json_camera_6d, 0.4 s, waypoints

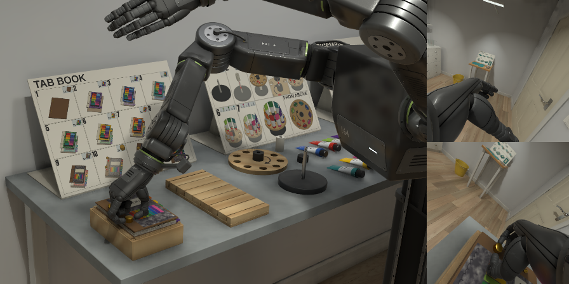R -172 164 1214, -3 93 36, -81 19 -55, 11, tips 14 23 90, 15 55 91, 5 37 60, -9 33 54, -18 33 48. L -141 -206 977, -81 35 47, 38 -31 87, 81, tips 13 10 103, 18 -89 104, 3 -90 105, -11 -90 102, -24 -88 86. Base. Camera 643, 4 -94 -35
{"right": {"position": [-0.172, 0.164, 1.214], "rotation": [0.579, 0.315, -0.752, -0.815, 0.186, -0.549], "gripper": 0.011, "thumb": [0.014, 0.023, 0.090], "index": [0.015, 0.055, 0.091], "middle": [0.005, 0.037, 0.060], "ring": [-0.009, 0.033, 0.054], "little": [-0.018, 0.033, 0.048]}, "left": {"position": [-0.141, -0.206, 0.977], "rotation": [-0.453, -0.884, -0.116, 0.377, -0.307, 0.874], "gripper": 0.081, "thumb": [0.013, 0.010, 0.103], "index": [0.018, -0.089, 0.104], "middle": [0.003, -0.090, 0.105], "ring": [-0.011, -0.090, 0.102], "little": [-0.024, -0.088, 0.086]}, "base": [0.000, 0.000, 0.000]}

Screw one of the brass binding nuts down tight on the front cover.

{"right": {"position": [-0.174, 0.164, 1.212], "rotation": [0.769, 0.253, -0.587, -0.638, 0.247, -0.730], "gripper": 0.006, "thumb": [0.015, 0.028, 0.091], "index": [0.015, 0.056, 0.092], "middle": [0.005, 0.037, 0.062], "ring": [-0.009, 0.033, 0.056], "little": [-0.018, 0.033, 0.050]}, "left": {"position": [-0.141, -0.206, 0.977], "rotation": [-0.452, -0.884, -0.116, 0.377, -0.307, 0.874], "gripper": 0.081, "thumb": [0.013, 0.010, 0.103], "index": [0.018, -0.089, 0.104], "middle": [0.003, -0.090, 0.105], "ring": [-0.011, -0.090, 0.102], "little": [-0.024, -0.088, 0.086]}, "base": [0.000, 0.000, 0.000]}
